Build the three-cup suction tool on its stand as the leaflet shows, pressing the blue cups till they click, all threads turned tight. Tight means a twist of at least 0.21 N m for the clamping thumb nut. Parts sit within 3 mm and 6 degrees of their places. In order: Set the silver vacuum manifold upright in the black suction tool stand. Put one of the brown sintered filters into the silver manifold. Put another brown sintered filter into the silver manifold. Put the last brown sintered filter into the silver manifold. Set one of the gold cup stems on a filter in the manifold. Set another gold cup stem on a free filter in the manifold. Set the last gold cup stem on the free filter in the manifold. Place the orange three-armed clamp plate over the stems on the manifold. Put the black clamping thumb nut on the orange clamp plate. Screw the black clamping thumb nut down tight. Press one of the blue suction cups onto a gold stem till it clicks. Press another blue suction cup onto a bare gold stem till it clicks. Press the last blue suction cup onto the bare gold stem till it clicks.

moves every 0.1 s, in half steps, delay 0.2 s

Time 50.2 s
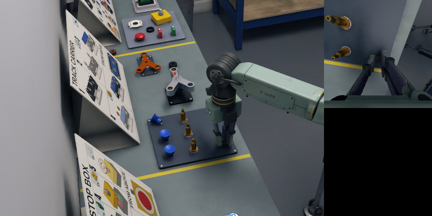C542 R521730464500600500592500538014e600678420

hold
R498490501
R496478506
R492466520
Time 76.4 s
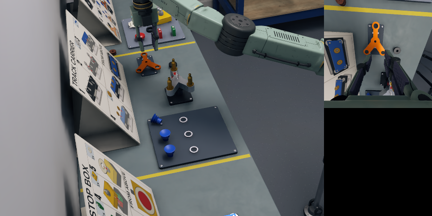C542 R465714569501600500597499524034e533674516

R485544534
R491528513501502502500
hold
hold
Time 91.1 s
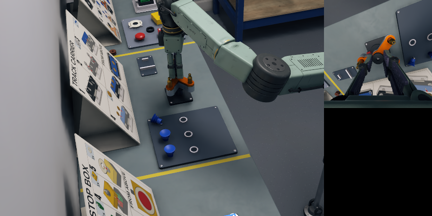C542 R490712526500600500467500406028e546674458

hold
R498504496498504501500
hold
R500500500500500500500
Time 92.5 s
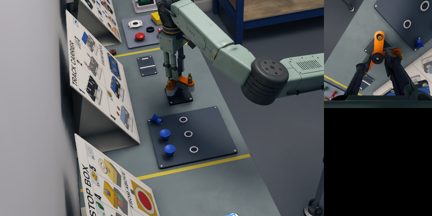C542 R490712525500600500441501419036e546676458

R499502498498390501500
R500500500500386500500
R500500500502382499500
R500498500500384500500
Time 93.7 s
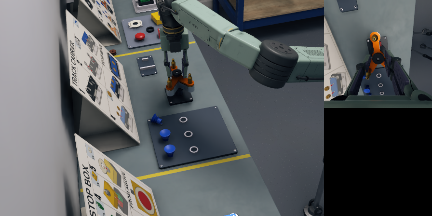C542 R490712525500600500596500527036e550664459

R500500500500386500500e499504498
R500500500500384500500e500500500
R500500500500386500500e500500500
R501500502500384500500e504498498
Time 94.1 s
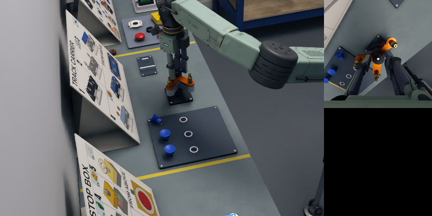C542 R490712525500600500542500591036e550664459

R500500500500386500500e497504499
R500500500500382500500
R500500500500384500500e498504501
R500498500500384500500e498502501
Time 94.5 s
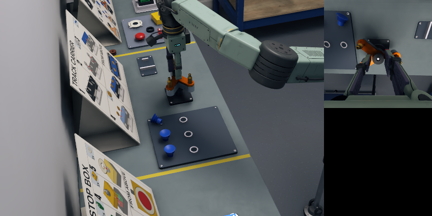C542 R490712525500600500458500591036e551664459

R500500500500386500500e498502501
R500500500500386500500e498500501
R501502502500384500500
R500500500500386500464
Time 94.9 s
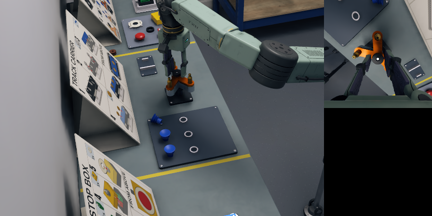C542 R490712525500600500404500526036e550664459

R500498500500420500500
R500498500500470500500
hold
R498500501500500500500
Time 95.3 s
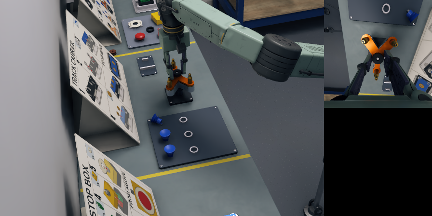C542 R491712526500600500405500470029e552660460

hold
R498500501500504500500
R500500500500540500500
R500500500500586500500e488532493
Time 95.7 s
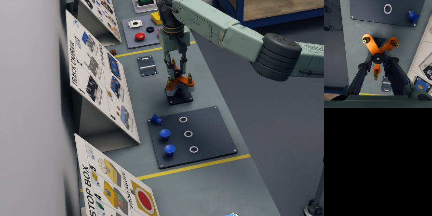C542 R491712526500600500405500470028e552660460

R498500501500612500500
R498500501500618500500
R498500501500620500500
R498500501500620500500
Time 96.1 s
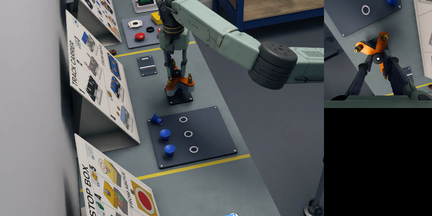C542 R491712526500600499409500542028e549666459

R498500501500616500500
R498500501500618500500
R498500501500616500500
R500500500500620500500e496512500
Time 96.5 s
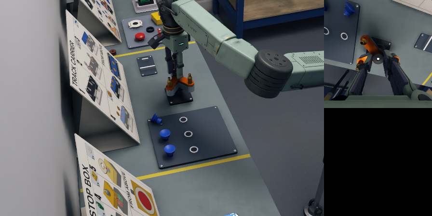C542 R490712525500600500474500597028e547672458

R500500500500618500500e498502501
R500500500500616500500
R500500500500616500500e502496499
R500500500500618500500
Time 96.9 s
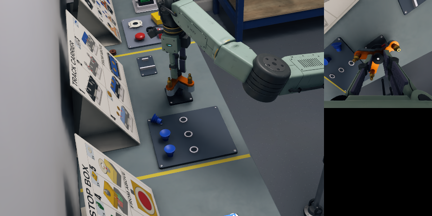C542 R490712525500600500558500582028e546674458

R500500500500616500500e496506502
R500500500500620500500e501492502
R500500500500616500500
R500500500500616500500
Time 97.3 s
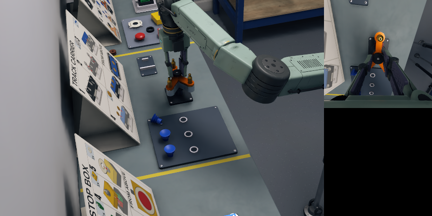C542 R490712526500600500600500507028e547674458

R500500500500618500500e501496502
R500500500500618500500e504488500
R500500500498618501500
R500500500500618500500e504496498
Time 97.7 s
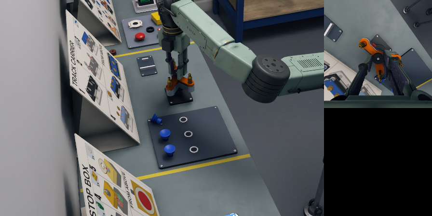C542 R490712526500600500569500428028e547674458

R500500500500618500500
R500500500500614500500
R500500500500618500500
R500500500500616500500
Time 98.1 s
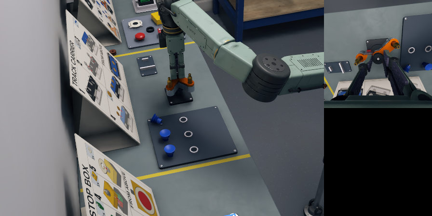C542 R490712526501600500489500401028e546675459

R500500500500576500500
R500500500501530502500
hold
R500500500500500500500
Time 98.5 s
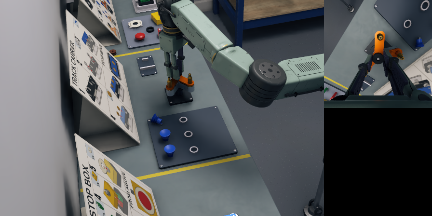C542 R491712526500600500437500422028e545678459

R500500500500500500510
R500500500500500500508
hold
hold
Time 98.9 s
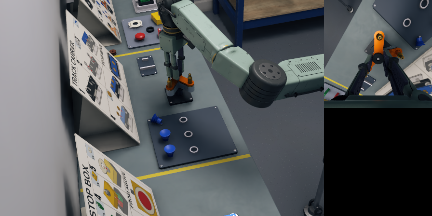C542 R490712526500600500437500423032e545678459

R500500500500496500500e504492498
R500500500500460500500e516460497
R500500500500414500500
R500500500500390500500
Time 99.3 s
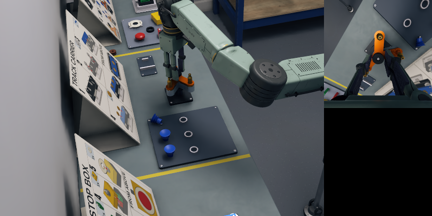C542 R490713526500600500446500416036e546675458

R499500498500386500500
R499500498500382500500
R500498500500384500500
R500500500500384500500
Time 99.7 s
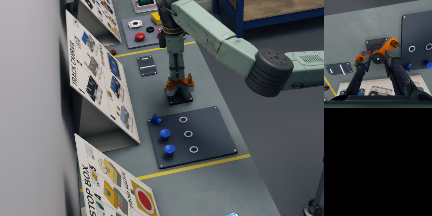C542 R490713526500600500528500404036e549668459

R500500500500382500500e510480502
R500500500501382502500e504490500
R500500500501386502500e496508497
R500500500500384500500
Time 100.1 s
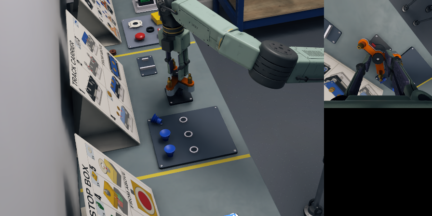C542 R490713526500600500592500460036e550664459

R500500500500382500500e498504501
R500498500500382500500e498504501
R500502500500382500500
R500500500500382500500e500498500
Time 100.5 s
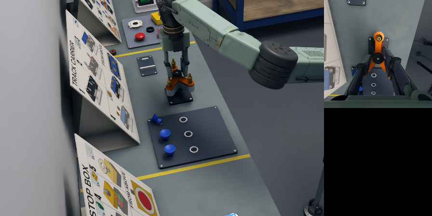C542 R490713526500600500590500544036e550665459

R500498500500382500500
R500500500500384500500e497506499
R500500500500384500500e499504498
R501502502500382500500e499504498
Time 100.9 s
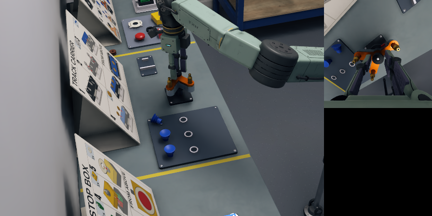C542 R490712525500600500524500597036e550664459

R500500500500384500500e500500500
R500500500500384500500e503496501
R499500498500384500500e500502500
R500500500500384500500
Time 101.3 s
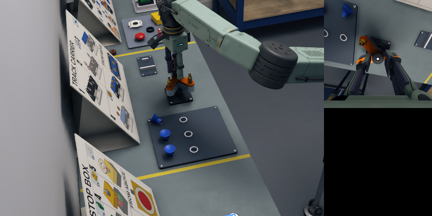C542 R490713526500600500440500580036e550664459

R500500500500384500500e497504499
R500498500500384500500
R500500500500386500464e504486505
R500500500500420500500
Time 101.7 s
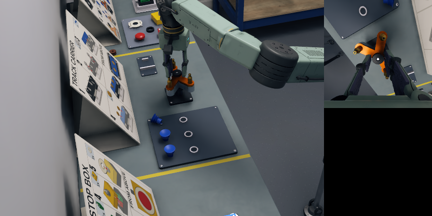C542 R490713525500600500400500495036e551664459

R501500502500468500500
hold
hold
hold
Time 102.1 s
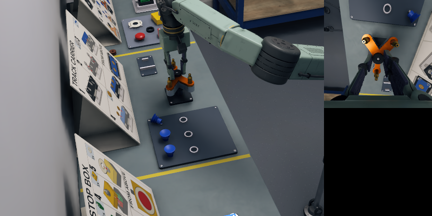C542 R491712526500600500404500471028e551662460

R498500501500504500500
R498500501500540500500
R498500501500586500500
R498500501500610500500
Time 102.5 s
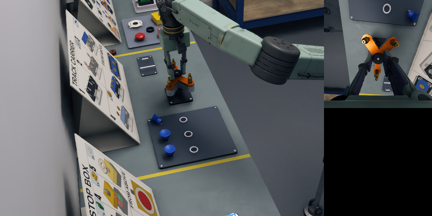C542 R491712526500600500401500483028e551663460

R498500501500616500500
R498500501500618500500
R498500501500618500500
R498500501500618500500
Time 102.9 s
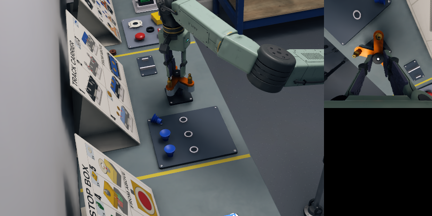C542 R491713525500600500421500562028e549668459

R498500501500618500500e488534497
R498500501500618500500
R498500501500620500500e500500500
R498500501500618500500
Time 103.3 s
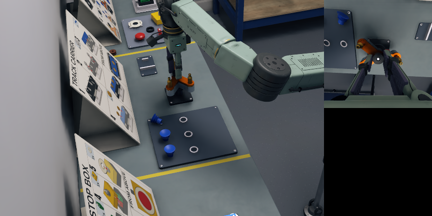C542 R490713525500600500498500600028e546675458

R500502500500618500500e500500500
R500500500500616500500e501494502
R500502500500616500500
R500502500500616500500e495508503
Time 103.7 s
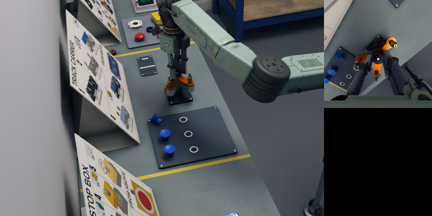C542 R490713525500600500582500557028e547673458

R500502500500616500500e501494502
R500502500500618500500
R500502500500616500500e498502501
R500502500500616500500e504492498
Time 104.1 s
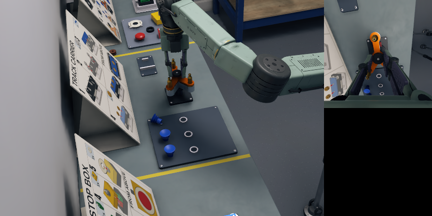C542 R490713526500600500599500484028e547674458

R500502500500616500500
R500502500500618500500e500500500
R500502500500620500500e501494502
R500502500498616501500
